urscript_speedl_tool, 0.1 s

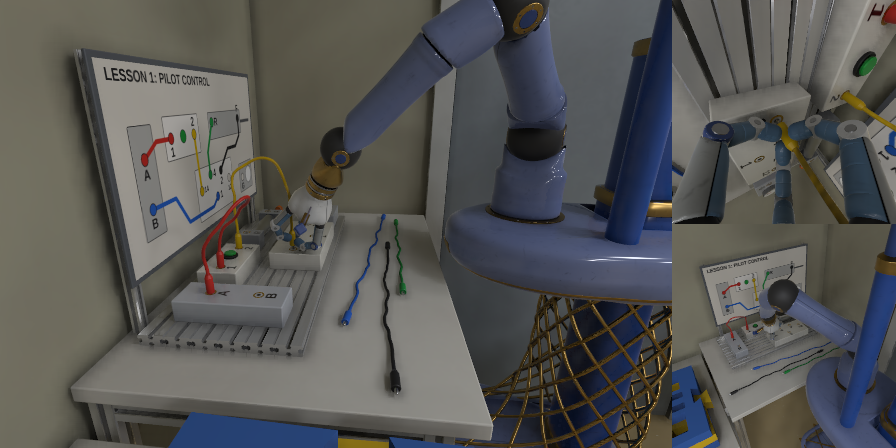R -97 297 765, -42 83 36, -67 -55 50, 10, tips 0 -11 132, 13 6 132, -12 6 132. Base. Camera 378, 0 32 95, 100 1 0

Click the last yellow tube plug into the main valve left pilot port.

speedl(in_tool([0.000, -0.001, 0.011, 0.00, 0.00, 0.00]), a=5)
rq_move(255)
set_thumb([0.000, 0.000, 0.000])
set_index([-0.010, -0.010, -0.011])
set_middle([0.000, 0.000, 0.000])
set_base([0.000, 0.000, 0.00])
